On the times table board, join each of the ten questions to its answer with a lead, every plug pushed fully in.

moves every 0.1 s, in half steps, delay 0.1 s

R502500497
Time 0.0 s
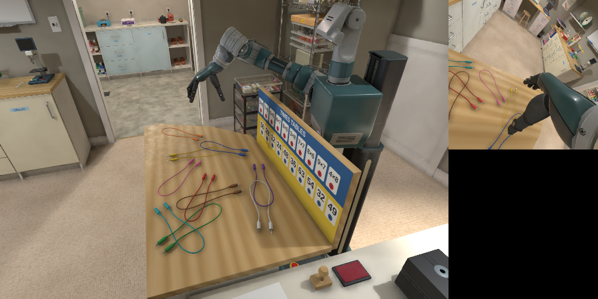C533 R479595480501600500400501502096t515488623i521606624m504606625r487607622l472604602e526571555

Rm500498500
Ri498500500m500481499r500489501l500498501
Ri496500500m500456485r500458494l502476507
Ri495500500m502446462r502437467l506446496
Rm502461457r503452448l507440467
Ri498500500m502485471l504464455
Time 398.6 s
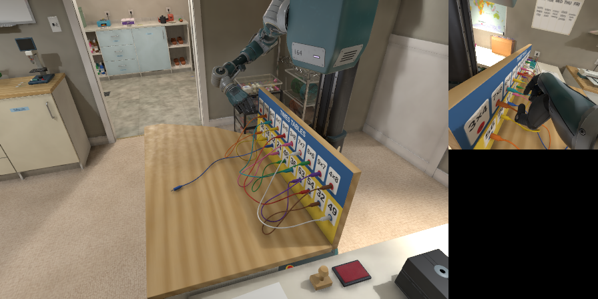C533 R524620499554583489527470408012t517528606i517566607m506543574r490540566l478539559e542567581

R448486463499452512500e373512456
R451488465497454510500e401528445
R451488462496454512500e420546429
R446486459495450514500e427554414
R440484457494444515500
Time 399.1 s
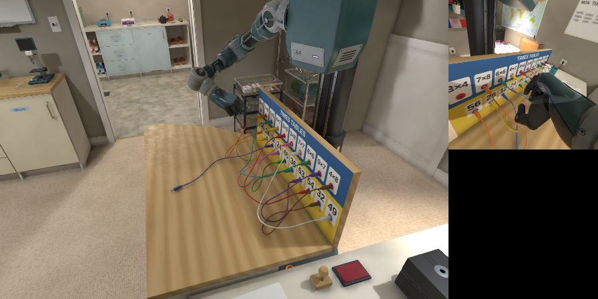C533 R509617491546588510565474429012t517528606i517566607m506543574r490540566l478539559e511573568

R435486453492440514500e416530399
R434488452490436513500e406500399
R434492452492432511500e404476402
R438496453492430511500e403450409
R441502455493430510500e405428413
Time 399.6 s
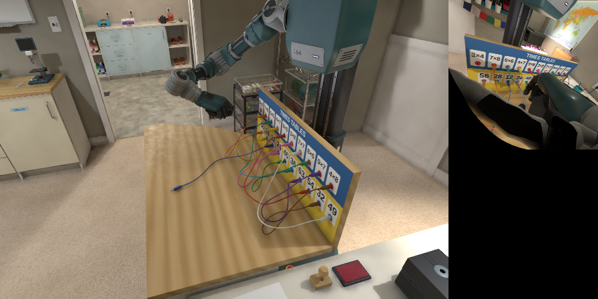C533 R492615480527593524595478476012t517528606i517566607m506543574r490540566l478539559e489578542

R444510458494432508500e417420411
R446516459494430508500e433426406
R447522460494430508500e450438407
R452530461497428508500e466452406
R456540462500428507500e477460407
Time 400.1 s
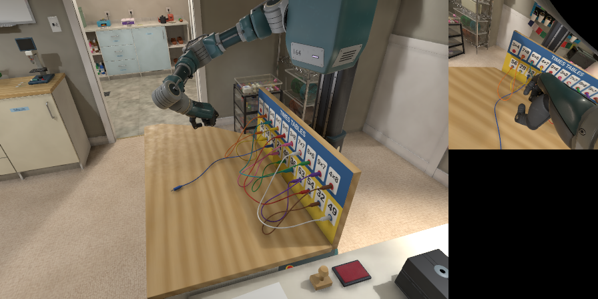C533 R475618468505596528591484538012t517528606i517566607m506543574r490540566l478539559e470561518

R461546463498428509500e483460409
R463552462500428510500e489460412
R467560465499428512500e497466412
R468566466499428514500e505482424
R471570468498428513500e512504438
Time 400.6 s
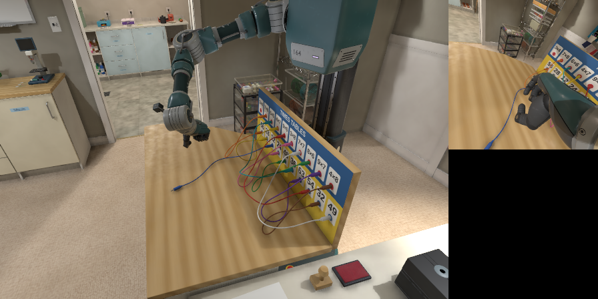C533 R464632458481596523551490585012t517528606i517566607m506543574r490540566l478539559e467551494

R474574468496428515500
R474576468495428514500e516534472
R475578466492428514500e516538482
R474578468490430513500
R474572468492432511500e514538501
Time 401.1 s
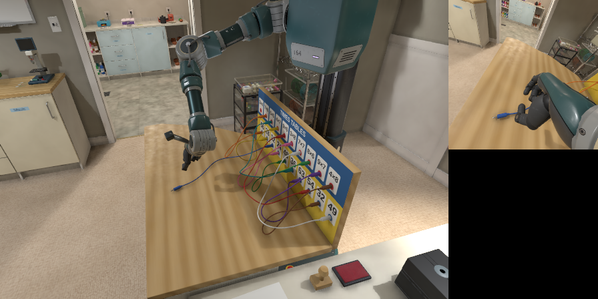C533 R454651449462592500490496599012t517528606i517566607m506543574r490540566l478539559e470555483

R479560471491442508500e512540514
R484548478491456506500
R489534484492470504500
R496522489495482504500
hold
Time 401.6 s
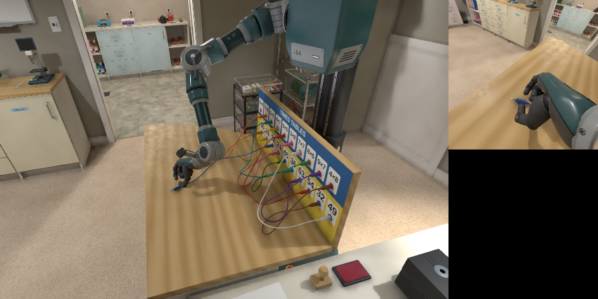C533 R448665441461589476446500584012t517528606i517566607m506543574r490540566l478539559e473563484

R503502500500498500500
hold
hold
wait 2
R502498501
hold
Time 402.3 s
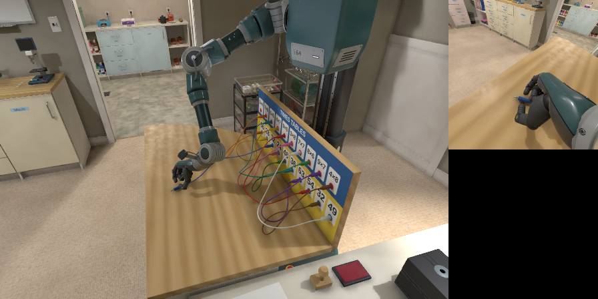C533 R448667441462589474443500582012t517528606i517566607m506543574r490540566l478539559e473563484

hold
hold
R500502503499500502500
R498510513499498502500
R494520521499496502500
R495526516
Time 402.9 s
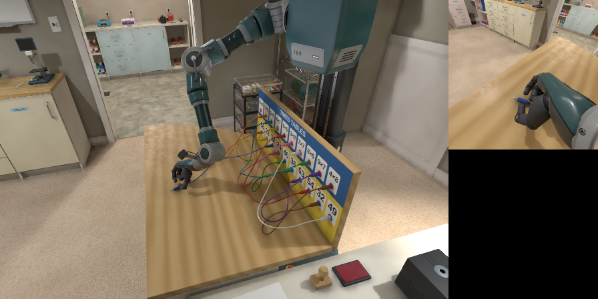C533 R447668443461588473442500582012t517528606i517566607m506543574r490540566l478539559e473564485

R500526507
R503522500
R503518500
R503514500
R502508501t500503500i500496500
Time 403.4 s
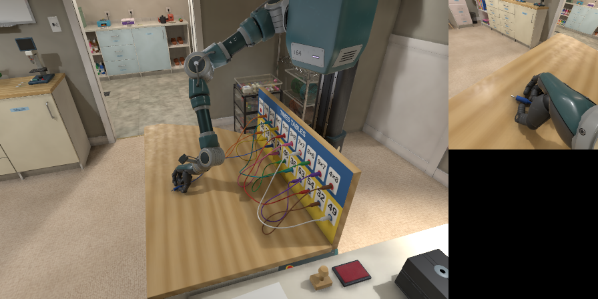C533 R446674444462588472442500581012t517528606i517566607m506543574r490540566l478539559e475568485

R503504500t500505500i500495500
hold
R503504500i500495500
hold
R503506500t500502500i501496500
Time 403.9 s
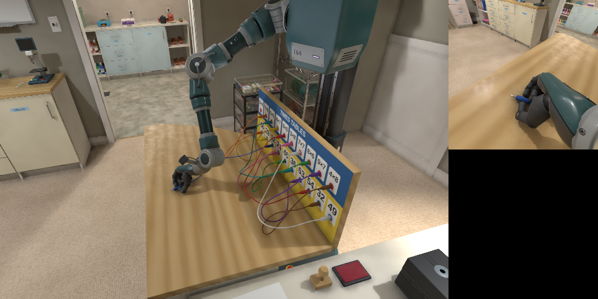C533 R446675444461588472442500581004t518533606i518560607m506543574r490540566l478539559e476569485

Ri501496501
Rt500503501i501496501
Rt500501500i500499500
Rt500504498i500496498m500500498r500500498l501500498
Rt500508496i501493496m500500497r500500497
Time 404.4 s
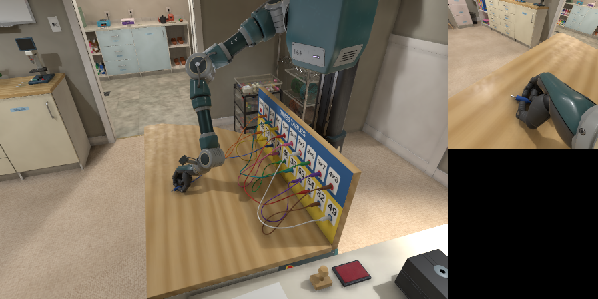C533 R446675444461588472442500581001t518534606i519557607m506543574r490540566l478539559e476569485

Ri501493496m500500497r500500497l501500497
Rt500509497i501492497m500500497r500500497
Rm500500497r500500497l500500498
R506506499m500500497r500500497l500500498
Rt501508496m500500497r500500497l500501498
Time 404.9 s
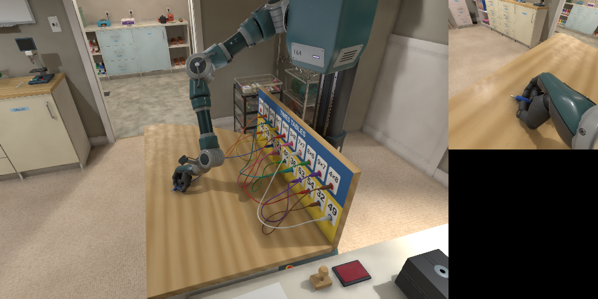C533 R446675444461588472442500581000t518535606i519556607m506544569r490540561l479539555e476569485

hold
Rm500500497r500501498l500501498
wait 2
R506494499m500501498r499501499l500501499
R506480499
R504458501500502500500t500507497i501493496r500501499l500501499
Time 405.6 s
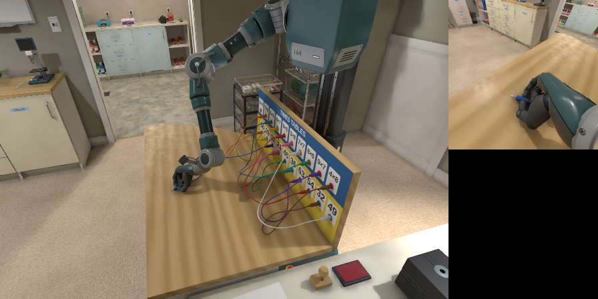C533 R446674444462588472441500581000t518535606i519556608m506544563r490541557l478541552e476569485

R506442505501508498500t500504499i501496498r500501499
R515432514501522496500t500503499i501497498
R523430523503538492500t501504498i501496498r500501499
R531436531504552491500t501506497i501495497
R537446538506560489500i501494497
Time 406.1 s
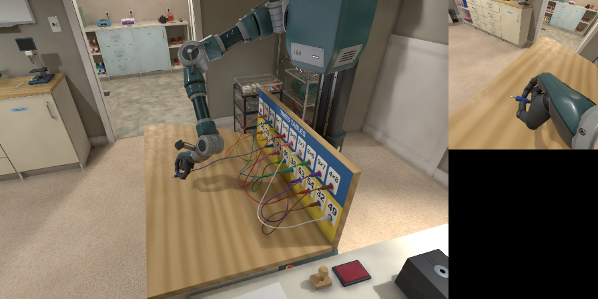C533 R450659448461590481458501591001t518535606i519556608m506545563r490543556l478542551e470560489

R540452540504566488500t501507497i501493496
R539452542502568487500t501508496i501492495
R539450542501568486500t501509496
R539452542498566486500i502491495
R539454542497566488500
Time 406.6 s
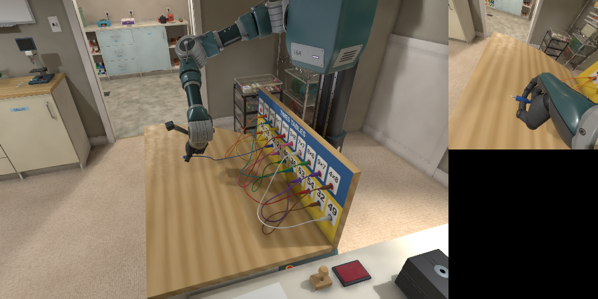C533 R459646459467594504515501599000t518535606i519556607m506545563r490543556l478542551e468556496

R539456542497568488500
R541458541497568490500
R543460543496568492500
R545466544496568495500e503486572
R545468544498568496500
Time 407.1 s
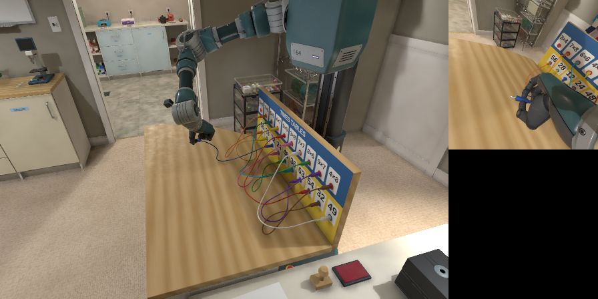C533 R469635471481597516568501573000t518535606i519556608m506545563r490543556l478542551e467554511

R546472545500568497500
R546476545498568499500
R548480546500568500500
R549484545503568500500
R549488545506568499500
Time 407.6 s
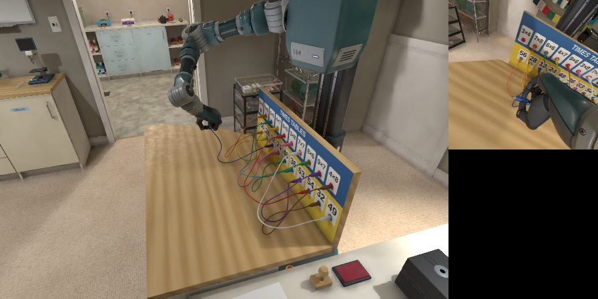C533 R481628483494597523598501522000t518535606i519556608m506545563r490543556l478542551e470550532

R551490546507568498500
R553494546507566498500
R553498546508566496500t501507497i501494497
R553502546511566496500t500506498i500494497
R552502547512566494500t501505498i500495497
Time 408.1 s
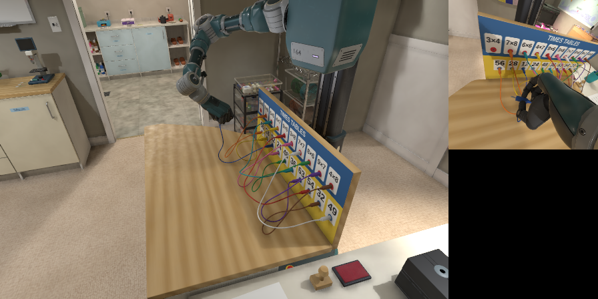C533 R494627495511595529593500462000t518535606i520556608m506545563r490543556l478542551e480546554

R554504548512566491500i501494497
R554504548510566490500i501495498
R555504547508566489500t501504498i501496498
R555504547506564489500t500504498r500500501
R558506546504560491500
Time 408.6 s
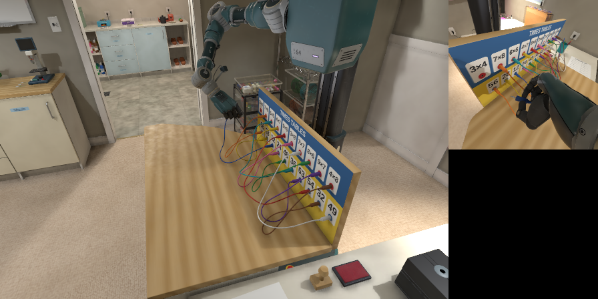C533 R509628508535590524556501417001t518535606i519556608m506545563r490543556l478542551e495536572

R560506543504552491500m500500501
R559508535503536492500
R557508524501520496500e531478519
R545506514
R528502506498502499500
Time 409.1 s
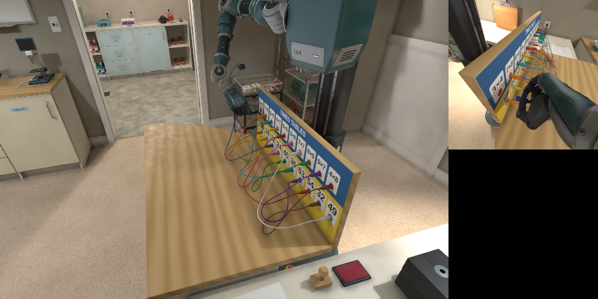C533 R524630517547587512524501403001t518535606i519556608m506545564r490543557l478542551e508526580

R516502502
R507502500500500500500
R504500498
hold
hold
hold
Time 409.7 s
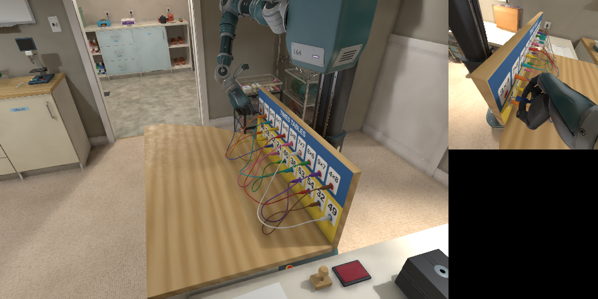C533 R526630518547587512524500403001t518535606i519556608m506545564r490543557l478542551e509525581

hold
hold
R501500496
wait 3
R507498500500506500500
R513496502500510500500
R516496502500508500500
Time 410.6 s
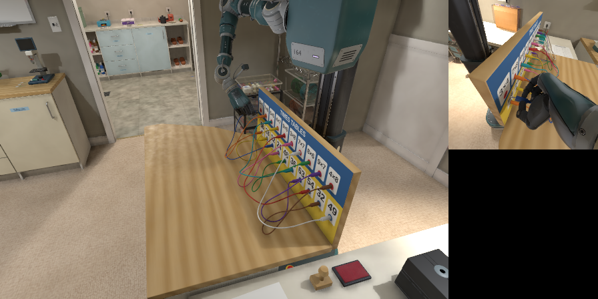C533 R526630517548587511523500403001t518535606i519556608m506545564r490543557l478542551e509525581

R514498501
R512500501
R510500500
R510500500
R510500500
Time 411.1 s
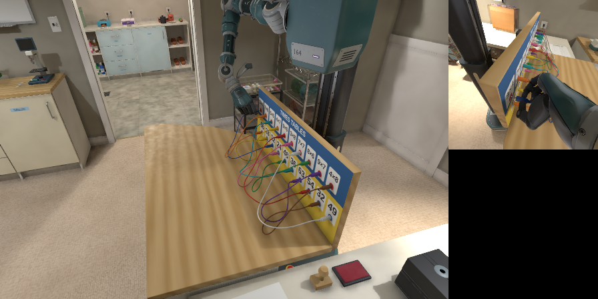C533 R529630518548587509519500402001t518535606i519556608m506545564r490543557l478542551e511523581

hold
Rt502505498i500494496
Rt502506498m500500499r499500499
Rt502507497i501493496
Rt503508497i502492496
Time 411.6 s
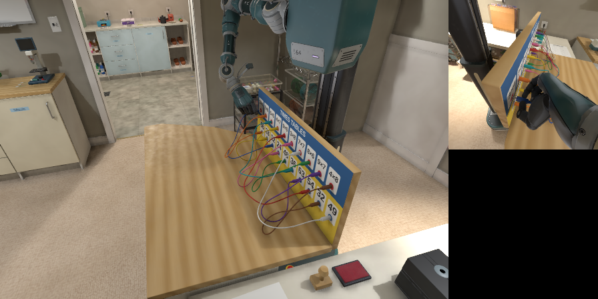C533 R530630518548587510519500402001t517535606i519556608m506545564r490543556l478542551e511523582

R507500498t503512495i502490494
R512500501500506500500t504518490i504484489m500500501r500500501
R518498503500512500500t504522487i505481486
R525498504500514500500t504522486i505480485r500501500
R532496504501512498500m500500499
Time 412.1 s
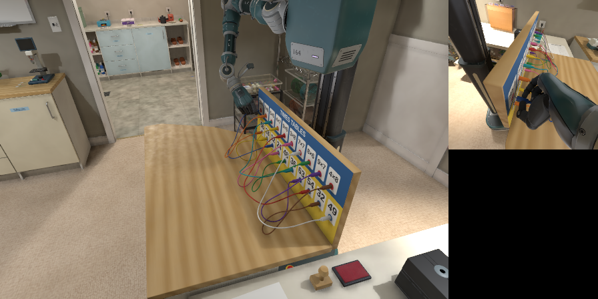C533 R530630519548587508516500401000t517535606i519556608m506545564r490543557l478542551e512522582

R534498505501510498500
R539498505501508498500t506521488
R539498505500506500500t506521487
R534496505
R513498500500496497500
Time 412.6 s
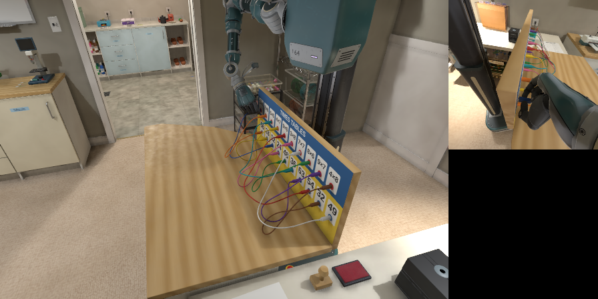C533 R534630520548588504507501400000t514536605i519556607m506545563r490543556l478542551e514519583

R499500494500490497500
R498500493
R499500494500496500500
hold
hold
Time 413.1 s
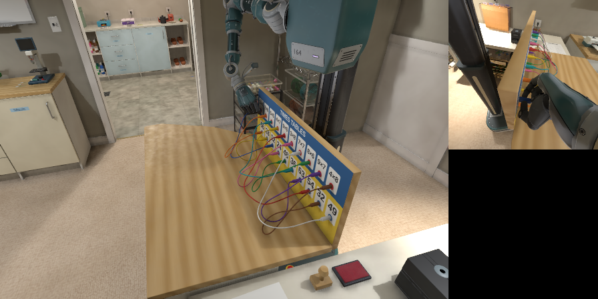C533 R534630520548587506511500401000t514536606i519556607m506545563r490543556l478542551e513521582

Rt504516491i503485491
Rt501506497i501494497
Rt500499500i500501500
Rt500499500
Rt501498500i500502500
Rt500497501i499502500
Rt501494501i499507500m500500502r500499501l500499501
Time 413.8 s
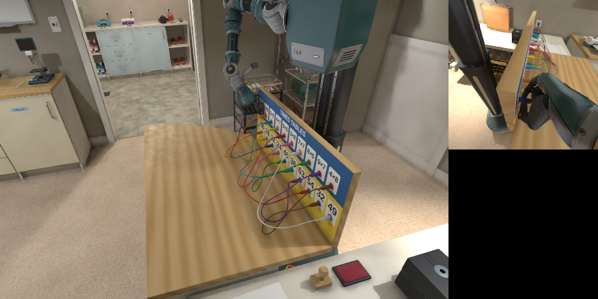C533 R534629519549587506512500401002t514534606i519558608m506545563r490543556l478542551e513521582

Rt502492501i499508500m500499506r500499502l500500503
Rt502495500r500499503l501498505
Rt502500500m500500506r500498507l500499503
R498496499m500500506l501498504
R486486495r500501503
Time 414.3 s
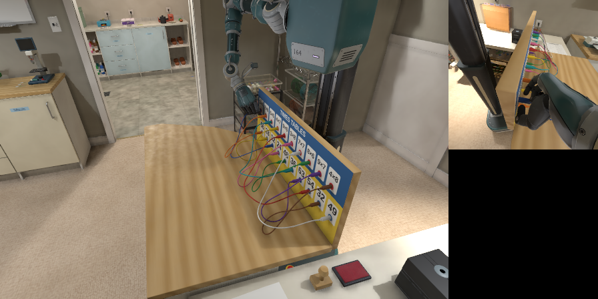C533 R534630519549587506512500401013t516526607i517566608m506544569r490541561l478540555e513521582

R469472491r500500502l501499503
R446458489
R426448492500500503500m500500501e526482509
R408444503499500504500r500500501e530490510
R397444517500500507500t500497500i500503500e527494508
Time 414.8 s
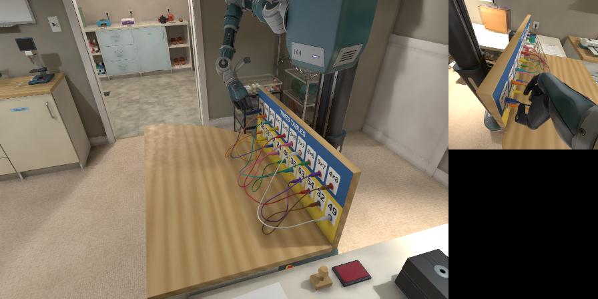C533 R523622518548588506512500401012t517528607i517566608m506543574r490541565l479539559e516517583

R391446528500500507500t499491500i499508500e518498506
R392450536498500509500t499489501i498513502e506498502
R403462555499500512500t497485508i498512507e506496502
R422482573499500514500t498490508i499509507e510496503
R454506578499500514500i500505505e516500505
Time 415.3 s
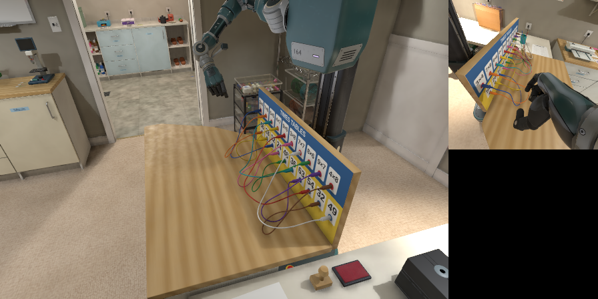C533 R496609526541591505512500401030t516516610i515579611m506543574r490541566l479539559e521516585

R482528567499500512500t499498502i500502502
R497534543500500507500t500499501
R500530523t501499500
R501516506
R501506498
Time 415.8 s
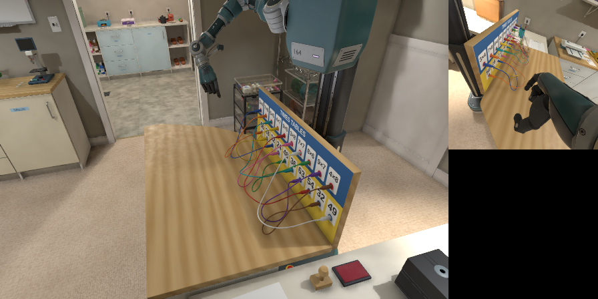C533 R489614541533594503511500401040t514509616i515584616m506543574r490541566l479539559e523516586

R501500498502500501500
hold
hold
hold
hold
